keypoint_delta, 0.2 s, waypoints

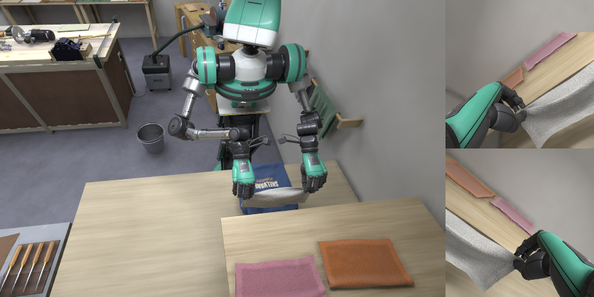R 105 725 389, 2 96 -27, 12 -27 -95, 0, tips 17 43 123, 22 58 126, 4 55 126, -13 49 122, -28 51 110. L 334 724 419, 4 96 -28, -12 28 95, 2, tips 18 -43 122, 22 -61 126, 4 -59 126, -13 -53 122, -28 -55 109. Base. Camera 1126, 2 77 64, 100 -2 0

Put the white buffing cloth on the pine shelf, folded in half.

R500492500500500504501498495t502524489i498481492m500492496r500500500l500500500 L500491500501500496500502504t500479490i499517494m500508496r500500500l500500500 B500500500
